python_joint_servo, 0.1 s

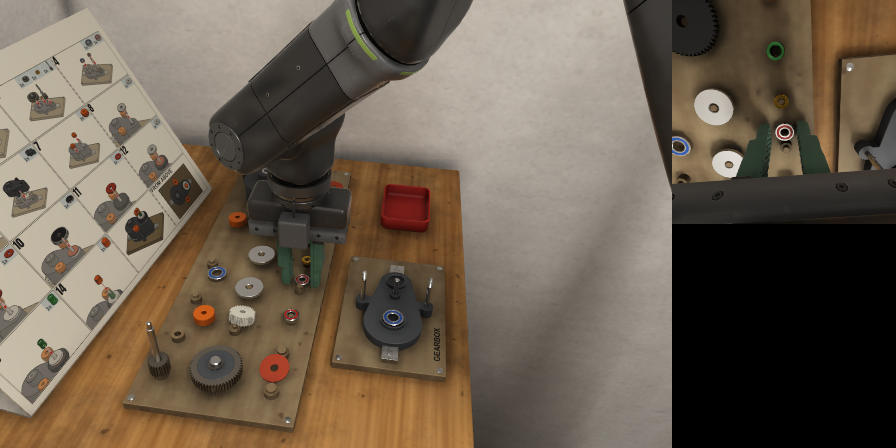R joints -17 49 84 0 47 60, 578 95 15, 0 0 -100, -67 -74 0, 25. Torso joints 495. Camera 128 360 498, 65 -45 -61, -56 -83 2
arm.servo_j([-0.305, 0.863, 1.463, 0.002, 0.818, 1.041])
arm.gripper.move(0.025)
torso.move(0.495)

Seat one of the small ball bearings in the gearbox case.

arm.gripper.move(0.010)
